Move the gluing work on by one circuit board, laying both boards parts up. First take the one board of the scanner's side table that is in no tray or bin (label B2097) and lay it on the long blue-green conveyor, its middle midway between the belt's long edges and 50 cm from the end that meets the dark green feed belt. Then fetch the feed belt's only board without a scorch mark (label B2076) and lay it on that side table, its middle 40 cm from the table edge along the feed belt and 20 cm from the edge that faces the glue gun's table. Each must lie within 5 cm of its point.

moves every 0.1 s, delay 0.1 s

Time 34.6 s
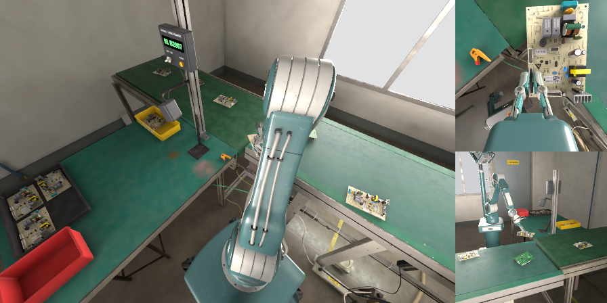C550 R537658383488583554598500522006

hold
hold
R499498499
R498497499
hold
hold
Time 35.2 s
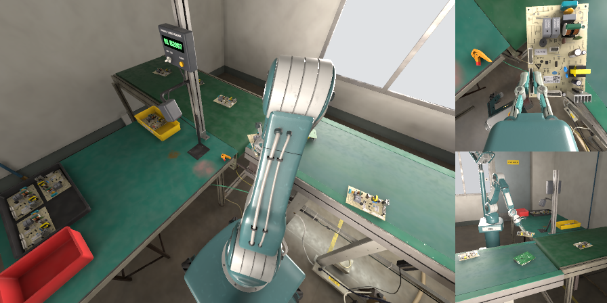C550 R537658383488583554598500521006

hold
B502500496
B507499485
B514498469
B521497454
B527496442
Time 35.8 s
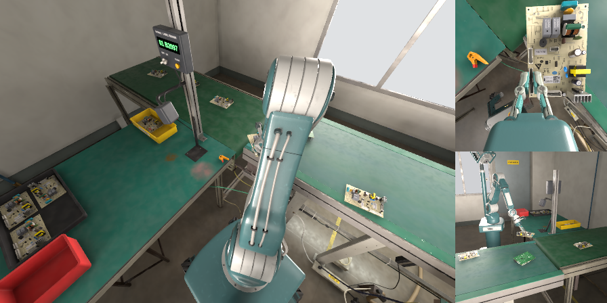C550 R537657383488583554598500521006

B531495435
B532495431
B530493430
B527492435
B525493445
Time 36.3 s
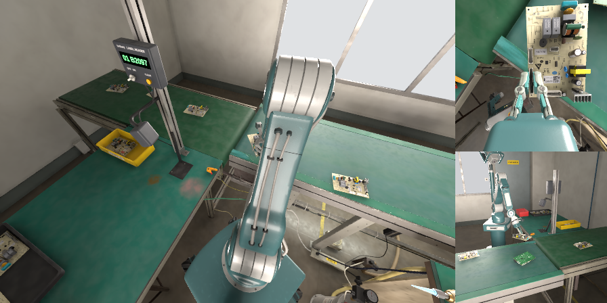C549 R538656386488583555598500521006

B520496459
R499494496501500499500 B513501475
B505504488
B507503487
B518499472
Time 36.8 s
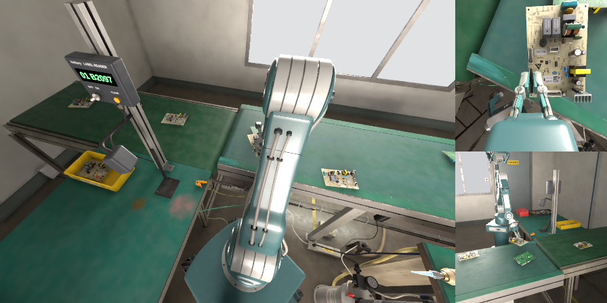C550 R536658383488583554598500521006

B532495455
B540493445
B540493444
R501499500 B533494451
B522497466
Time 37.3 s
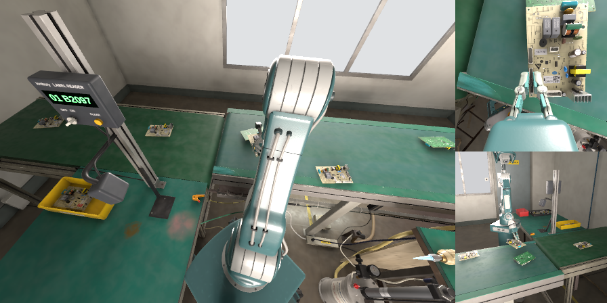C550 R537657383488583554598500521006

B509499485
hold
hold
hold
hold
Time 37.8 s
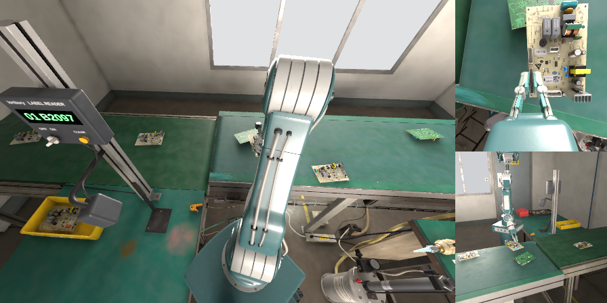C550 R537658383488583554598500521006

hold
R517498507500503500500
R534498515500506500500
R543498519501508500500
R545498520501508499500
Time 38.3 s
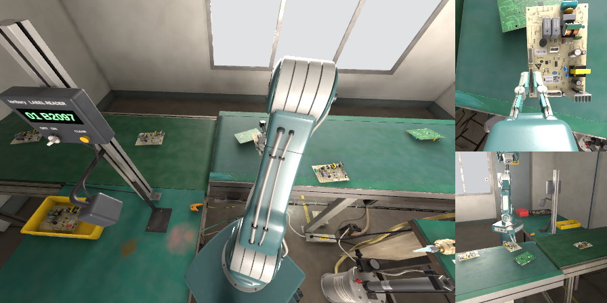C550 R544658386490584554598501517006

R546499521501508499500
R546500522501508500500
R546503522500507500500
R545505522500507499500
R542508521501507499500
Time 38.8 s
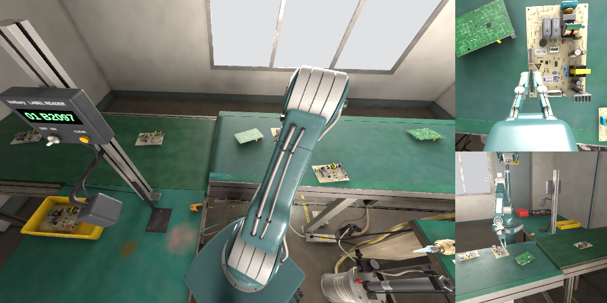C550 R569659397497584555600501503006

R539512519501507499500
R534515516501506500500
R529516513501505500500
R522517510500504499500
R517518507500503499500
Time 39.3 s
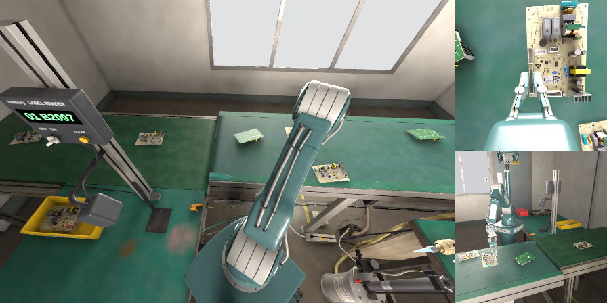C550 R589667406504583555600501492006

R511517504
R506515502
R503512501500501500500
R501507500
R500503499
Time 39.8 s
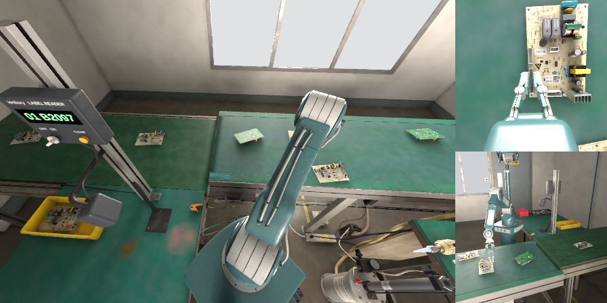C550 R594677409506584554599500489006

hold
hold
R499500499
R499499499500500500515
hold
hold
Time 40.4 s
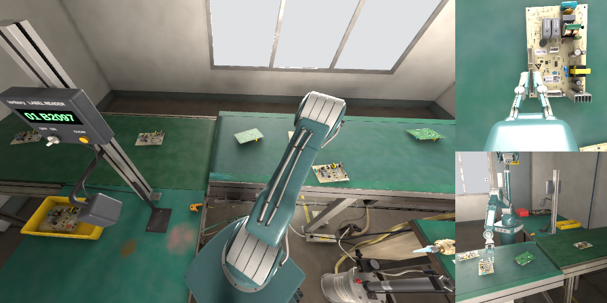C550 R595678409506584555599500488007

hold
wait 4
R500498498
hold
hold
hold
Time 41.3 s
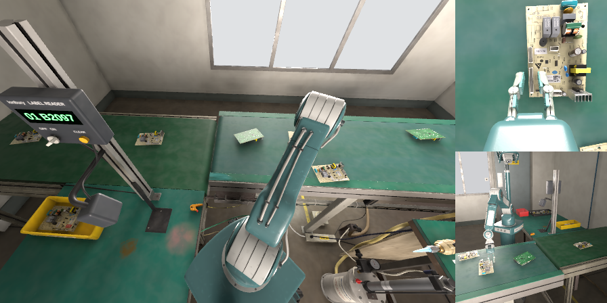C550 R595678409506584555599500488021

R495482499501498500500
R487467499501496501540
R474463502500493502540
R461469505499489503540
R453475507499487504534
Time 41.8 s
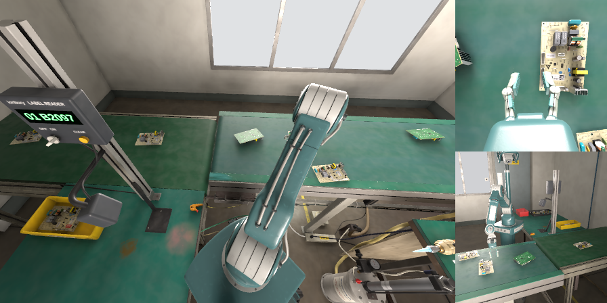C550 R587666410500583555600502497045

R450481507499486504500
R448486508499486504500
R446489508499485504500
R447492506499485504500
R448492505499485503500
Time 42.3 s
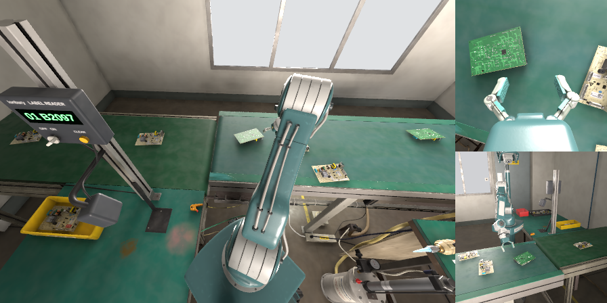C550 R559658415480584551597509523070

R446493505500485503500
R447494504500485503500
R446495503499485503500
R447495503499485503500
R446495502500484503500
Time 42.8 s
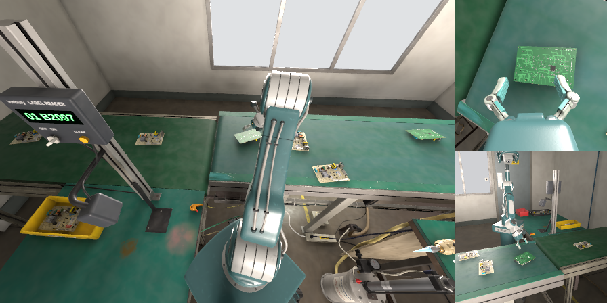C550 R530655418463583541586514548070

R447495501500484503500
R447496500500485502500
R446496500500485502500
R446497500501484502500
R446497499501484501500
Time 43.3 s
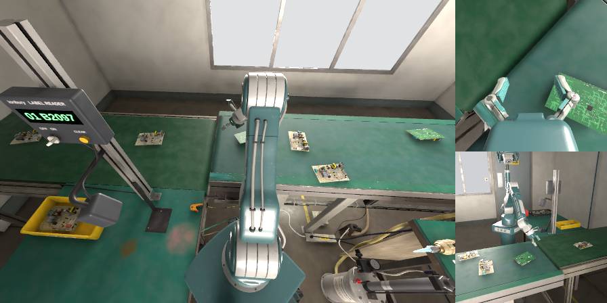C550 R501654419450582528568518571070

R446497498501485501500
R447498498501485501500
R448499497502485501500
R446499497503486501500
R446500497503486501500
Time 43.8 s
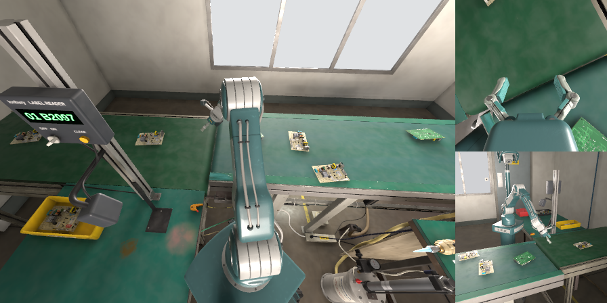C550 R472654419443581515545516588070

R447500497503486500500
R447501496503486500500
R447501496503487501500
R448501496504488501500
R447503495505488501500
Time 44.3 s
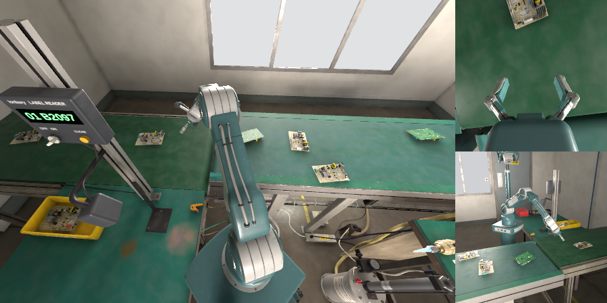C550 R443656419440580504521511597070

R448505495505489502500
R449508495505490502500
R451513493505491502500
R454518492504492501500
R464522493503494501500
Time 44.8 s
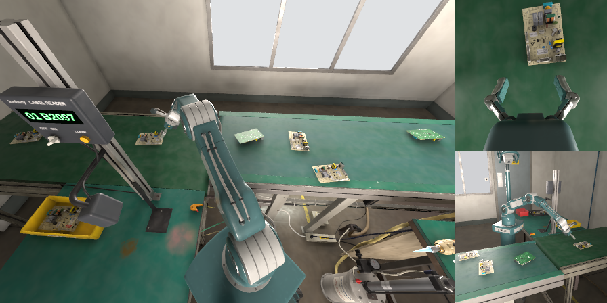C550 R415661416438579499501503600070

R473523493502496501500
R487514495
hold
R501498500
R501498500
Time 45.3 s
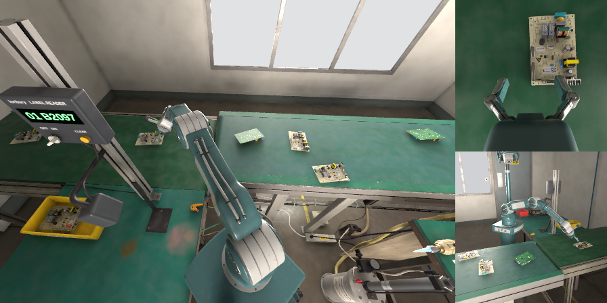C550 R406669414438578498496500600070

R500500500500500500460
R496505500500499501500
R491512501
R491515501
R493514500
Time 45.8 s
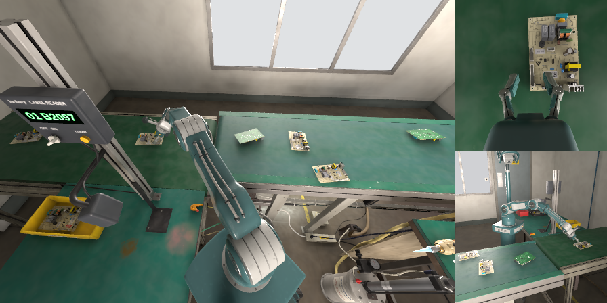C550 R403673415437578497495500600032

R496510500
R497508499
R499504499
hold
hold
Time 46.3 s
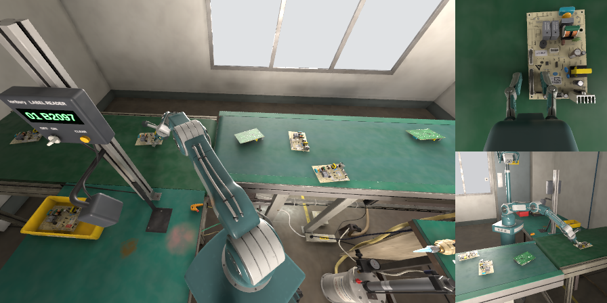C550 R401678415437578497495500600030

hold
hold
hold
R502498500
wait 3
R501499499501500500470
hold
hold
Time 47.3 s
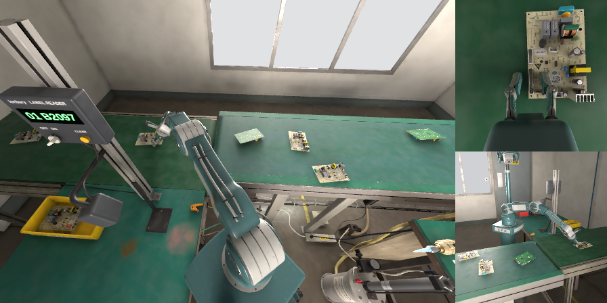C550 R401678415437578497495500600030

hold
hold
hold
hold
hold
R501486498
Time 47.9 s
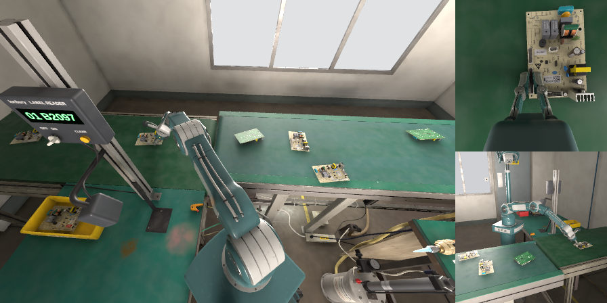C550 R401678415437578498495499600006

R503472495499502500500
R507461488500506500500
R512462479500510500500
R515468472500513501500
R518478469500515500500
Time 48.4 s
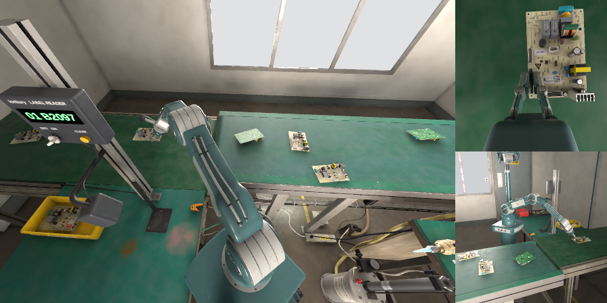C550 R404663408437578504507500600006

R519486470500514499500
R517490474499512500500
R510495484499507500500
hold
R501498499
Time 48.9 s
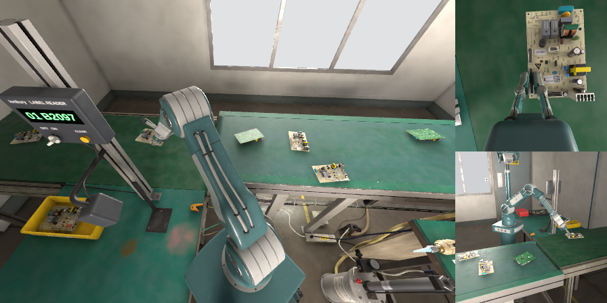C550 R411658396439578516527501596006

R501498500
B499500500
B494501499
B484502498
B472503496
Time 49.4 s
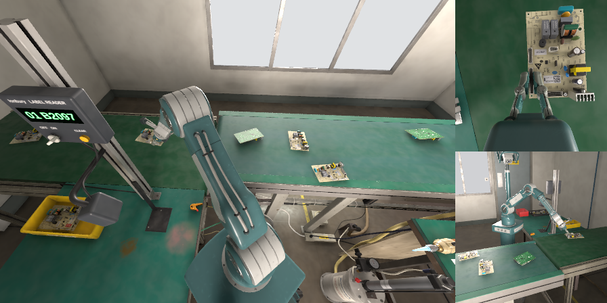C550 R411658396439578516527501596006

B462504495
B453505494
B446506493
B440507492
B436507491
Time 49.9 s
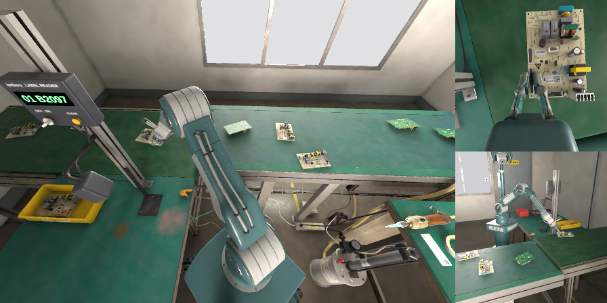C550 R411658396439578516526501596006

B434507491
B434507491
B436507491
B440507492
B447506493
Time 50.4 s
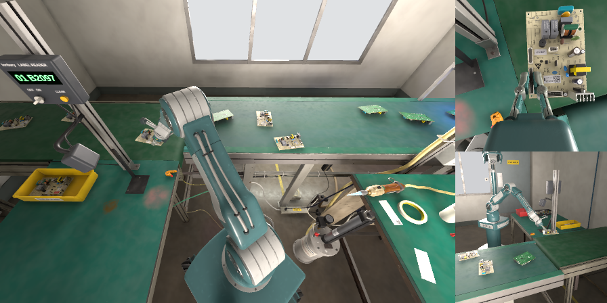C550 R411658396439578516526501596006

B455505494
B461505495
B472503496
B486501497
hold
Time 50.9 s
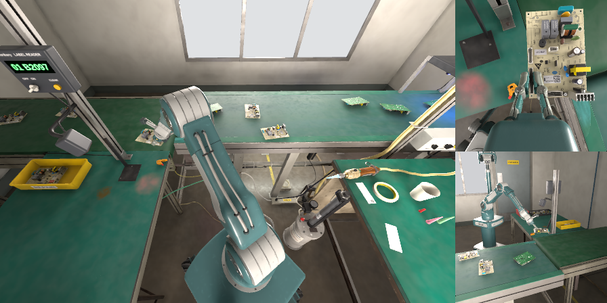C550 R411658397439578516527501596006

hold
hold
hold
hold
R506497480500501500500
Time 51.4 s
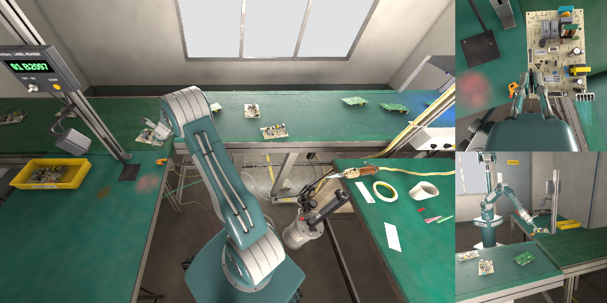C550 R411658396439578516526501596006

R511497460
R513496449501501500500
R511497447
R507497445500499499500
R504497444499497499500
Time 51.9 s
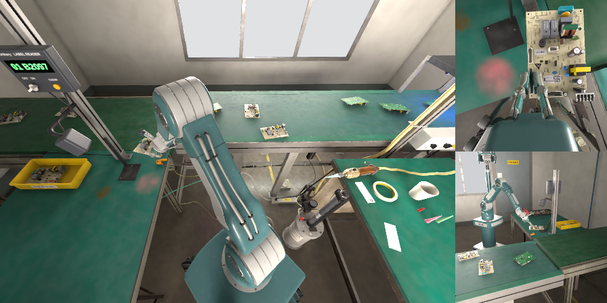C550 R415657374439578518528500596006

R499497444499495500500
R495497446500493500500
R490498447500491500500
R486498447500489500500
R482500448500488500500
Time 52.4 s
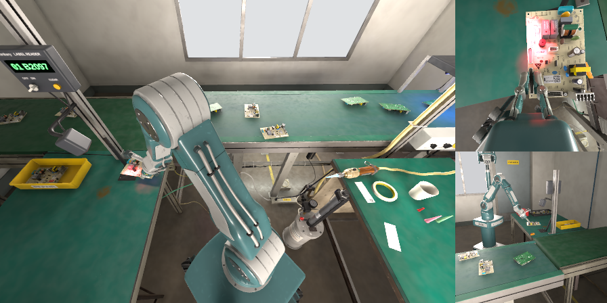C550 R411657345438578510517500599006

R479502450500487501500
R477504452500486501500
R476506453500486500500
R475509454500487500500
R476513456500487501500
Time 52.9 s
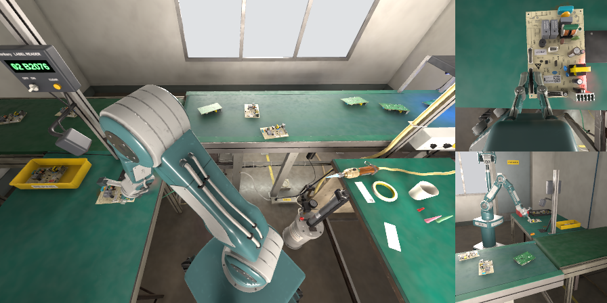C550 R398660318438578495492500600006

R478515461500488501500
R482517466500490500500
R486519473500492500500
R489520479500494501500
R493519486500496501500
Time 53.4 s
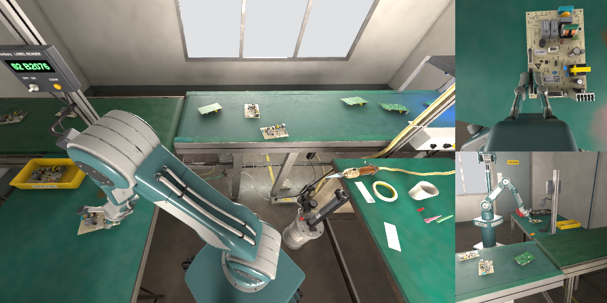C550 R388670300440578484474500596006

R497517492500498500500
R499513496500499500500
R500509499
R501504500
hold
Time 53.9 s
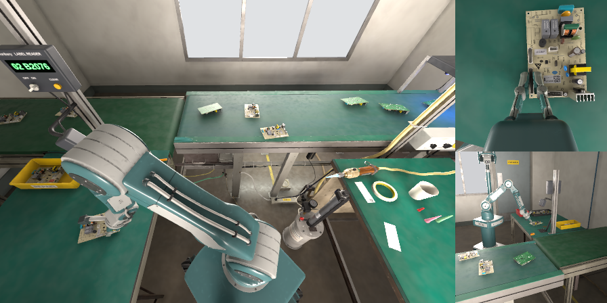C550 R385678297440578482471499596006

hold
R501499500
R501499500500500500515
hold
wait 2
R502496500
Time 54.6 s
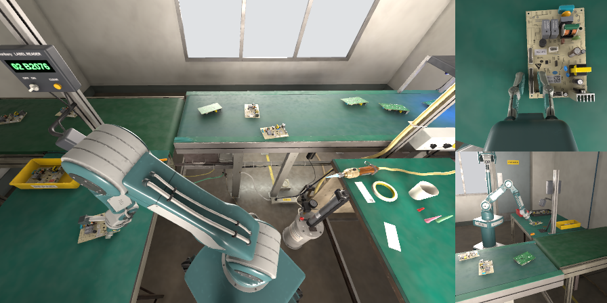C550 R385678297440578482471499596021

R507485501
R512472501500500500540
R518463500500500500540
R523459497499500500540
R527459495499500500537
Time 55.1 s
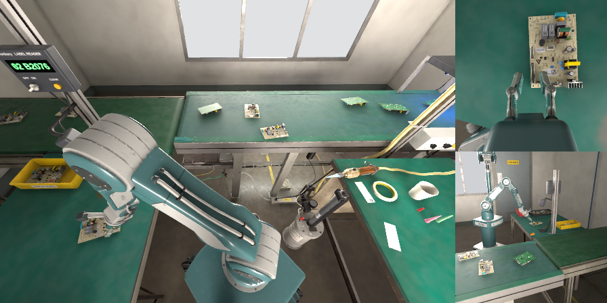C550 R390668297440578482471500596033

R530461493
R529466492
R526473492
R516484495
R506494498
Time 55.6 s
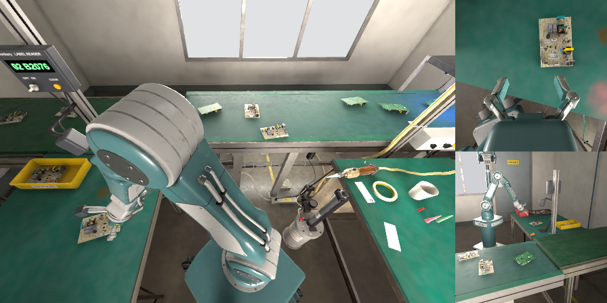C550 R404650293440578481471500596070

hold
hold
hold
hold
R501498501
hold
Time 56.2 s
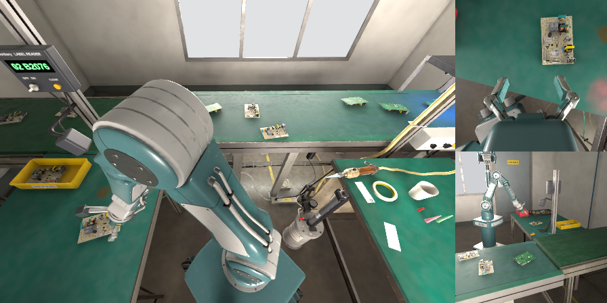C550 R405648292440578481471501596070

hold
hold
hold
hold
hold
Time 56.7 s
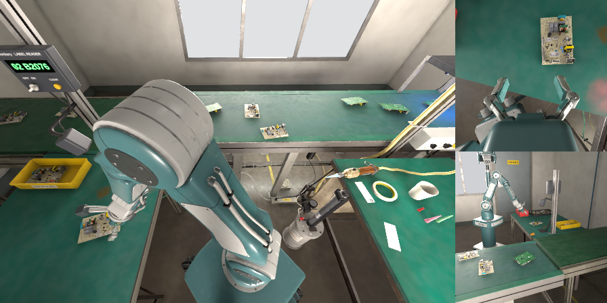C550 R405648293440578481471501596070

hold
hold
hold
hold
hold
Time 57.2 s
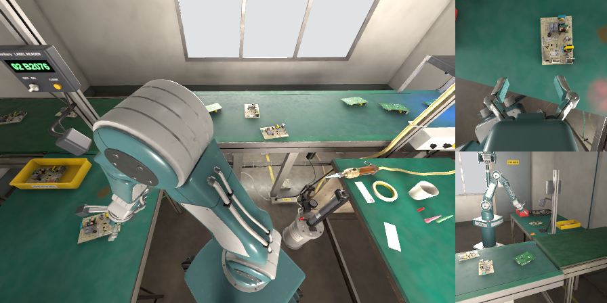C550 R405648293440578481471501596070

done
